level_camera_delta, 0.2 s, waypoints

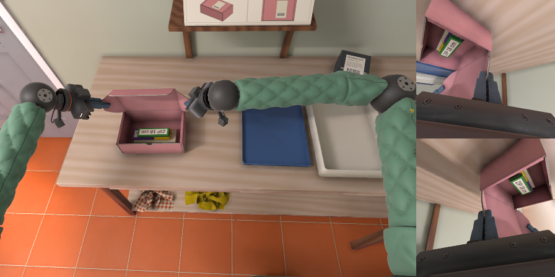R -90 694 563, -55 70 46, -54 13 -83, 2. L -379 693 566, 56 70 44, -52 -13 85, 2. Base. Camera 856, -3 86 52, 100 3 0

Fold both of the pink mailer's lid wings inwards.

R495501494500519502498 L504502493499481498498 B500500500
